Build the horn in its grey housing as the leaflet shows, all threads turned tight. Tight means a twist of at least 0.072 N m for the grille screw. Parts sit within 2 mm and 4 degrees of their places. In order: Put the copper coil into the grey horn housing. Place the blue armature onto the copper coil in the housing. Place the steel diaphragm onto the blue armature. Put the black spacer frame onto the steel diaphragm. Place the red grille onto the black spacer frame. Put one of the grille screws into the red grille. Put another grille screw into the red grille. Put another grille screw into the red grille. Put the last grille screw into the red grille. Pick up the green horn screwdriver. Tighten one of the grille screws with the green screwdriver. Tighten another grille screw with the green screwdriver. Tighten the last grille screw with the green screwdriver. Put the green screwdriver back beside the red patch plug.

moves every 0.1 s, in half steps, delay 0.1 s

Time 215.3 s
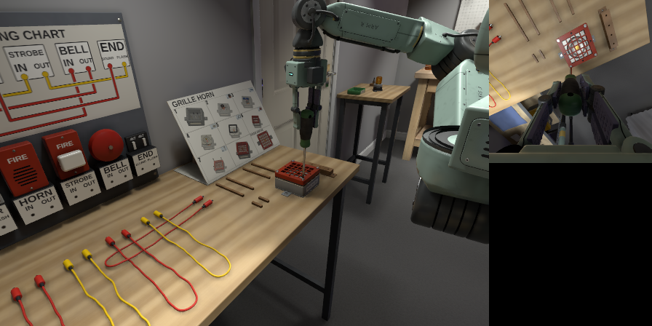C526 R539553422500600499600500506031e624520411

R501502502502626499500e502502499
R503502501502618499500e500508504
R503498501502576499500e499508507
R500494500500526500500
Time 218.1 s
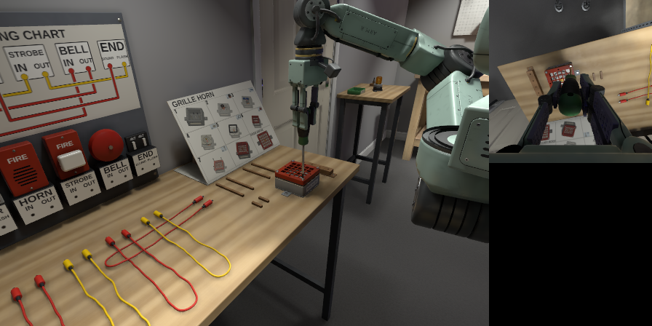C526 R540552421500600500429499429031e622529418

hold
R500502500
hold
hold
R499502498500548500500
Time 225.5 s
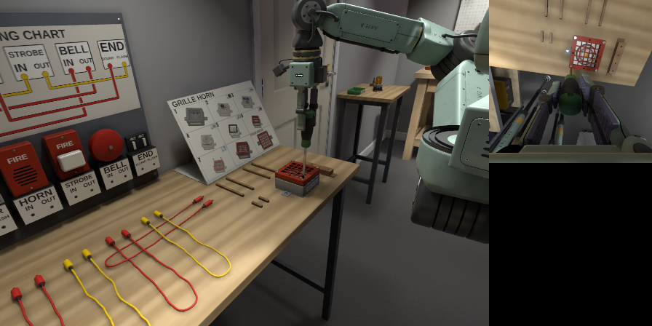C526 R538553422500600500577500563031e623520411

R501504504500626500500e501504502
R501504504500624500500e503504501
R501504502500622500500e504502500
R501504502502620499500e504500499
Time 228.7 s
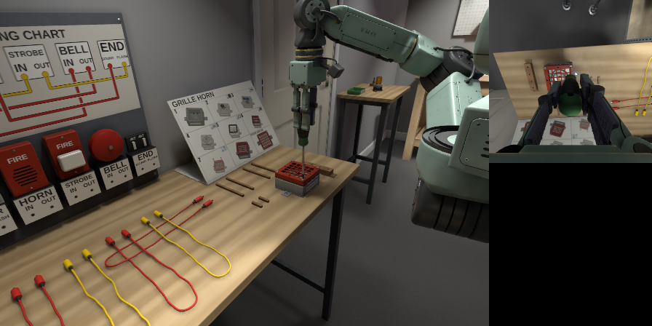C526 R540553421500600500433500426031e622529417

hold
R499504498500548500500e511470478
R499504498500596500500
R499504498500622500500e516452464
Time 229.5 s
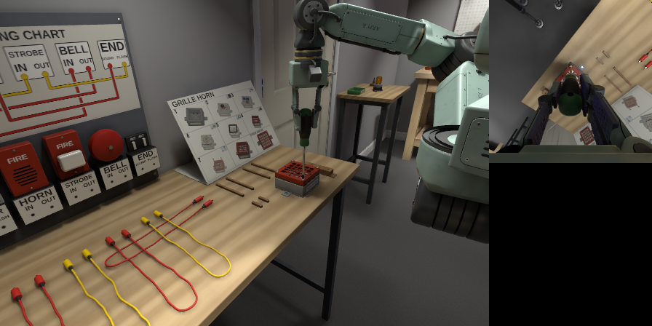C526 R539553421500600500405500532031e624520411

R496504500500624500500e498500501
R496504500500624500500e498506505
R496504501500622500500e498506505
R498504501500622500500e500506504
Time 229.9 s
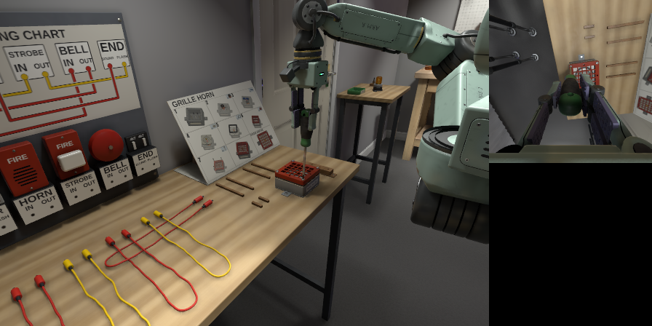C526 R539553421500600500452500588031e624520411

R499504503500624500500e501496497
R499504503500624500500e503496497
R497504503500624500500e500500500
R499504503500622500500e500506504
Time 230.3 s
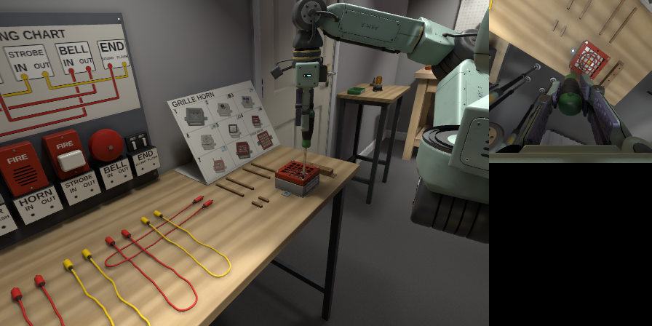C526 R538553421500600500535500594031e624520411

R499504503500624500500e500508504
R499504503500622500500e501506504
R500504504500622500500e503498497
R501504504500624500500e505496496
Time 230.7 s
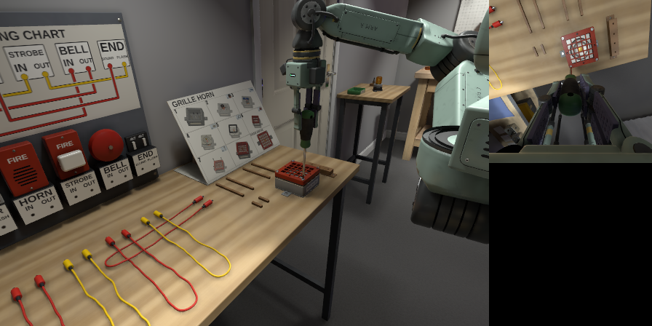C526 R538553422500600500594500535031e623520412

R503504501502624499500e504504500
R503504501502624499500e503508503
R503504501500614500500e503504501
R501500502500574500500e502500499
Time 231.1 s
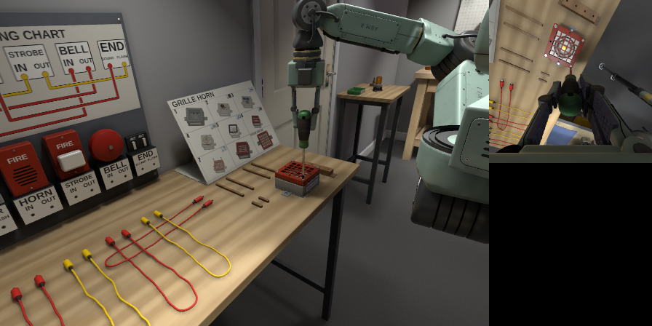C526 R539553422500600500588500452031e624521411

R500496500500524500500
R498494501500460500500
R498496501502410499500
R497500499500382500500e484544535
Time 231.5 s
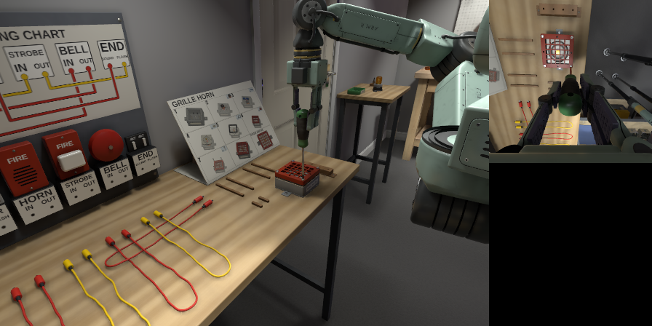C526 R539552422500600500591500460031e622525415

R497502499500380500500e491520516
R497498499500378500500e495510509
R499498496501378502500e497504503
R499500496500376500500e500500500
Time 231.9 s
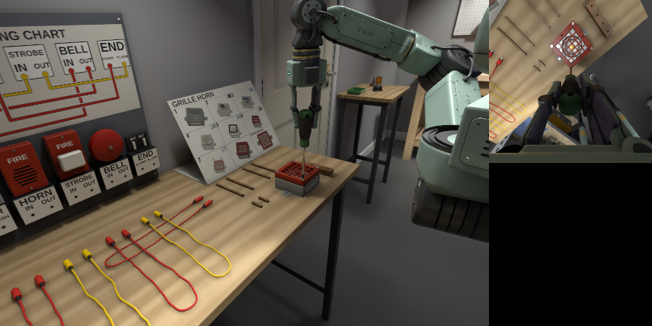C526 R538552422500600500591500542031e621528418

R501500497500378500500e504492494
R501500497500380500500e501498497
R501500497500378500500e500502500
R499500498500380500500e500502500
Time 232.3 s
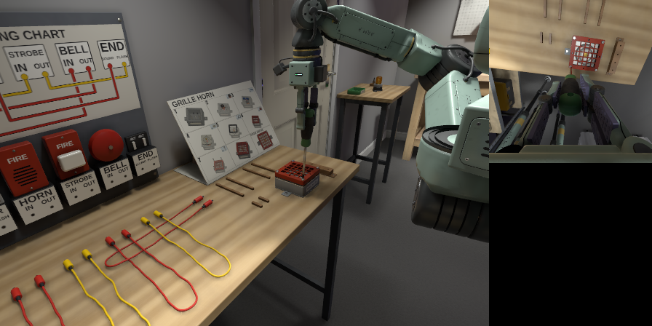C526 R538553421500600500537500593031e621528417

R501500497500380500500e502500499
R501500497500376500500e502500499
R504498499500380500500e504500499
R502500499500380500500e504500499
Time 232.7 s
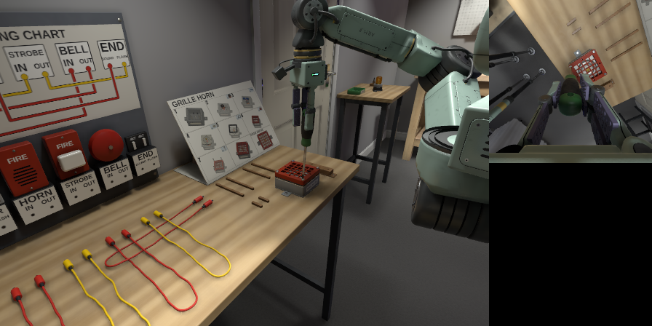C526 R539553421500600500454500589031e621528417

R502500499500380500500e504498499
R503500501500378500500e501504502
R503500501500380500500e501504502
R503500501500380500500e501498497
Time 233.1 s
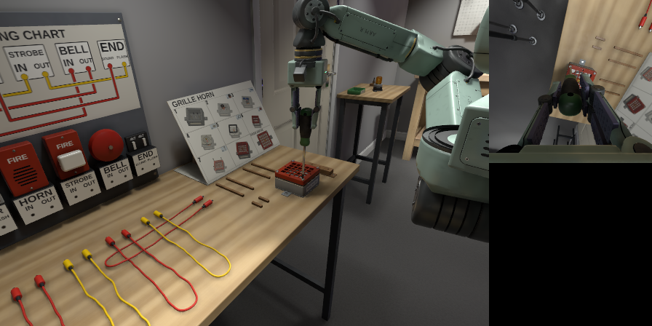C526 R539553421500600500403500524031e622528417

R503498501500378500500e502494495
R503498503500380500500e503496497
R501500504500386500500e499502503
R501504502500428500500
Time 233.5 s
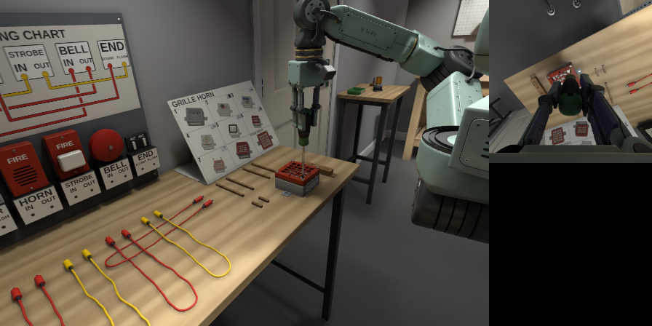C526 R540552421500600500419500442031e622528417

R500508500500470500500
R500506500
hold
hold
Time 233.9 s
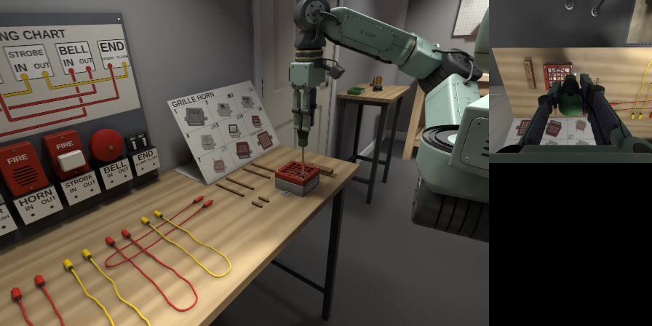C526 R540553421500600500434500425031e622529418

R499504498500550500500e513470478
R499504498500598500500
R499504496500626500500e517452461
R497504499499628498500e506478483
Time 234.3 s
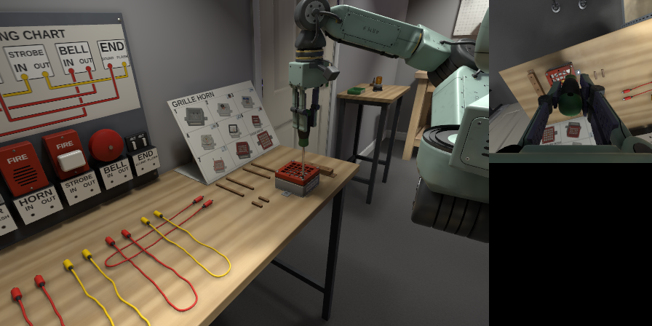C526 R540553421499600500405499470031e625522412

R497504499499626498500e499494496
R497504499500624500500e500498500
R497504499500626500500e500500500
R496504500500624500500e500498500
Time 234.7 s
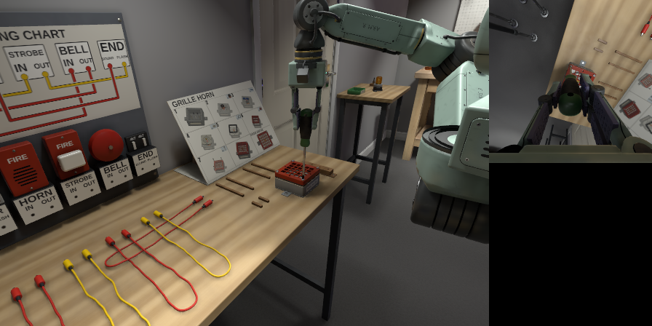C526 R539553421500600500422500563031e624521411

R496504501500624500500e499498498
R496504501500628500500e499498498
R496504501500628500500e500500500
R497504503500624500500e501500502
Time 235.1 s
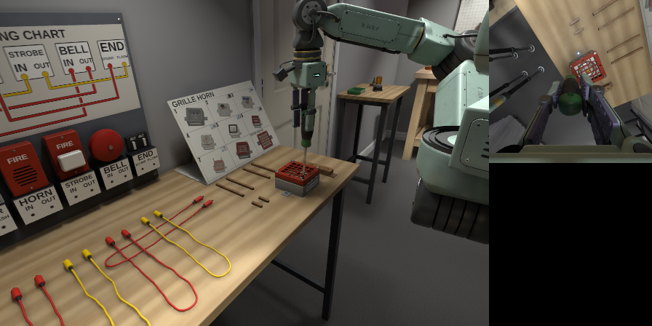C526 R538553421500600500489500599031e624520411

R499504503500624500500e501502502
R499504503500624500500e503504501
R499506503500628500500e501504502
R500506504500626500500e501506504
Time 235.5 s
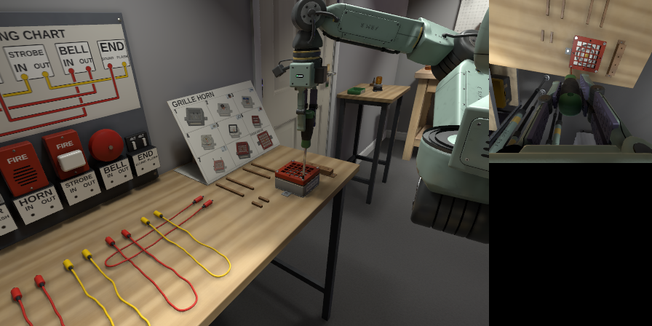C526 R538553421500600500569500572031e623520411

R500506504500626500500e501508504
R501506504500624500500e501508504
R501506502502626499500e505498496
R503506501502626499500e506496493
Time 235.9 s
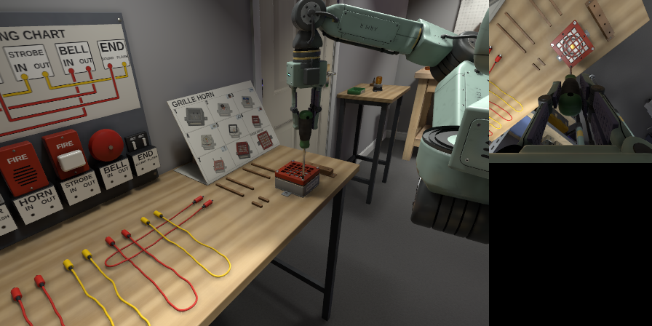C526 R539553422500600500600500494031e624520412

R503506501500628500500e505500496
R503506501500624500500e503506503
R503506501500624500500e501506504
R503506501500616500500e503504501
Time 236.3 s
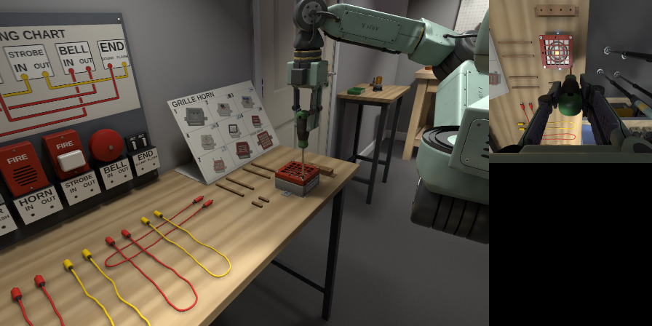C526 R539553422500600500559500419031e624520411

R501506502500578500500e503504501
R501506502500532500500
hold
hold
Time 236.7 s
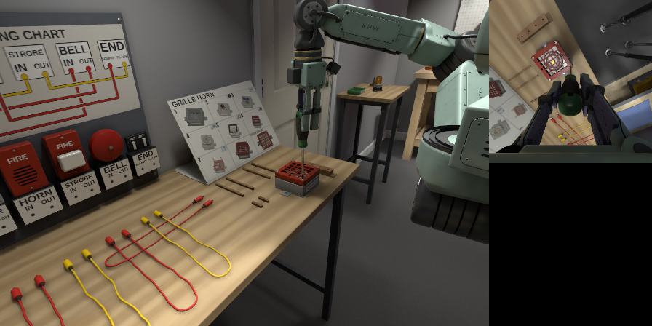C526 R539553422500600500528500404031e624521411

R500500500
R498496501502494499500
R498496501502454499500
R498496501500410500500
R498500501500386500500e486544534
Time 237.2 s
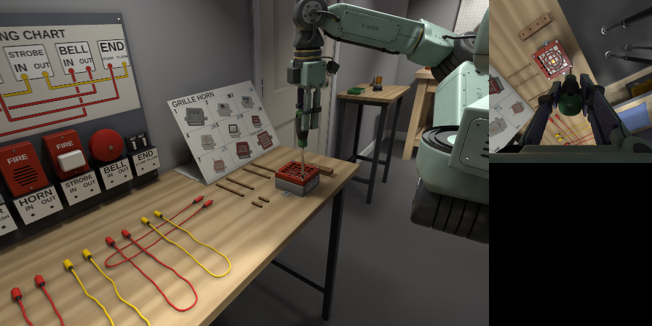C526 R539553422500600500547500412031e623524414

R498500501500378500500e490520517
R497500499502378499500e492508507
R497498499500380500500e495504504
R497500499500378500500e498500501
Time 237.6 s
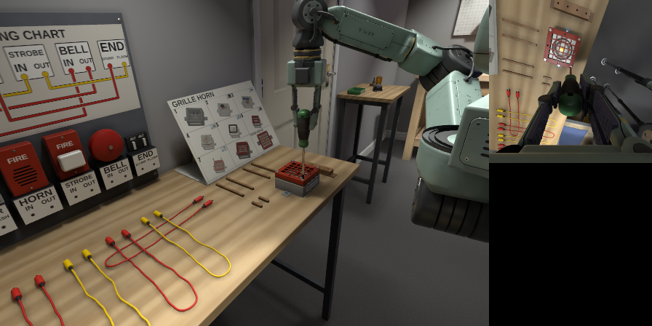C526 R539553422500600500597500478031e621528417

R497500499500378500500e500498500
R499500496500378500500e500498500
R499500496500378500500e499498498
R499500498500380500500e500502500
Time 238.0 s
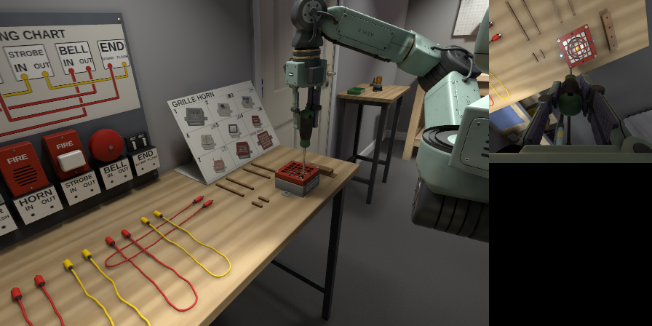C526 R538553422500600500581500559031e621527417

R501500497500380500500e500502500
R501500497500380500500e504498499
R501500497500378500500e505494496
R501500497500376500500e501504502
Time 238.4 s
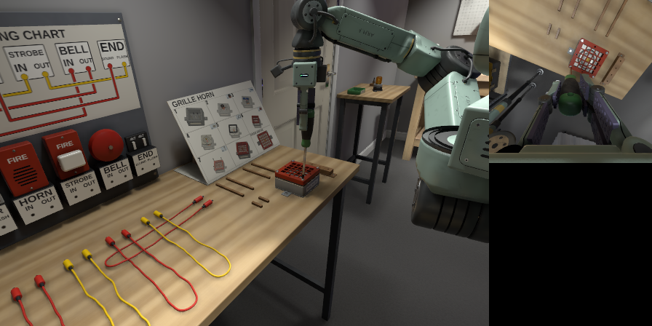C526 R538553421500600501509499600031e621527417

R501500497500380500500e499506503
R502500499500380500500e502502499
R504498499500376500500e505496496
R504500500500376500500e506494493
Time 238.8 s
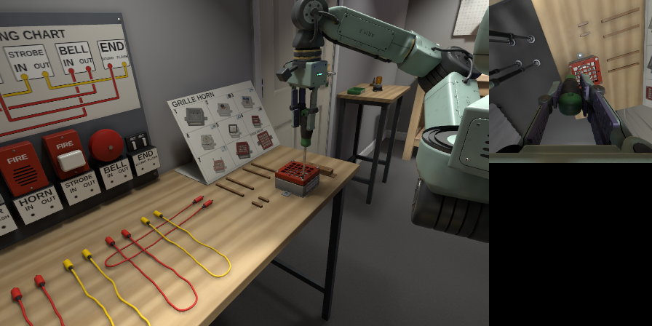C526 R539553421500600500430500572031e622528417

R503500501500380500500e503504501
R503500501500382500500e499506503
R501500502500388500500e502500499
R501504502500428500500
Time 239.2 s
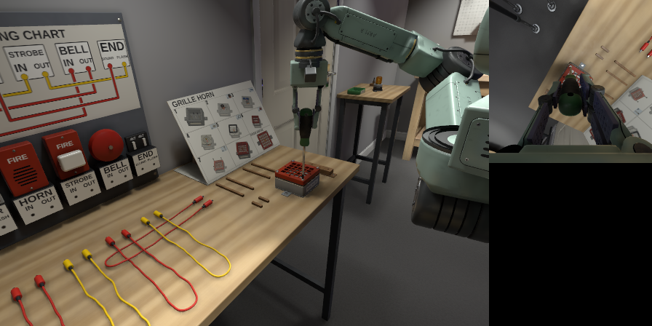C526 R539553421500600500400500495031e622528417

R501508502500468500500
R500508500
hold
hold
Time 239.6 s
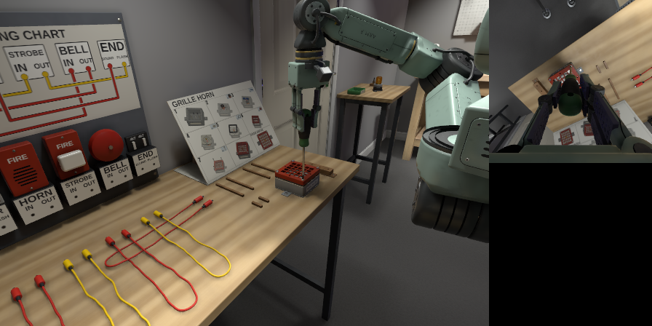C526 R540553421500600500404500472031e622529417

R500506500500548500500e513470478
R497506499500596500500
R497506499500622500500e516452464
R497506499500620500500e504478483
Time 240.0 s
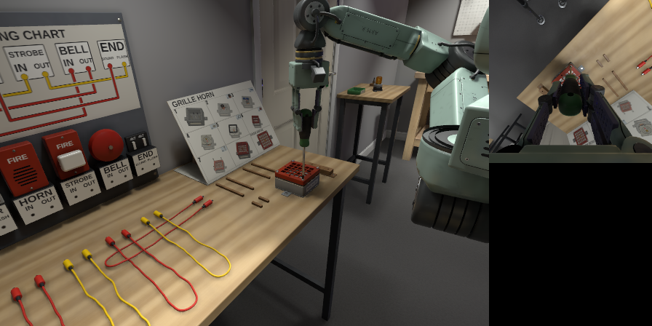C526 R539553421500600500403500523031e624521412

R501500502500472500500e498508505
R501500502
hold
hold
